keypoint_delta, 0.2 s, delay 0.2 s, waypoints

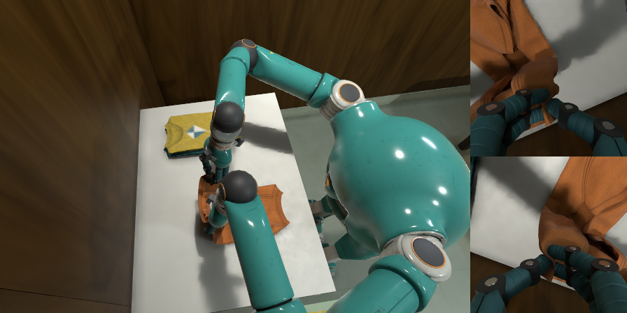R -90 698 363, -27 96 -12, 63 8 -78, 0, tips 0 -5 142, 12 7 145, -12 8 145. L -73 699 229, -29 96 5, -44 -8 -89, 0, tips 0 6 142, 12 -7 144, -12 -8 144. Base. Camera 1660, -2 85 52, 100 2 0

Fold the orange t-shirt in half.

R473500495501501500500501500t500516491i500487493m500485493 L472500496504501499504500499t500486492i500512494m500511495 B476500498
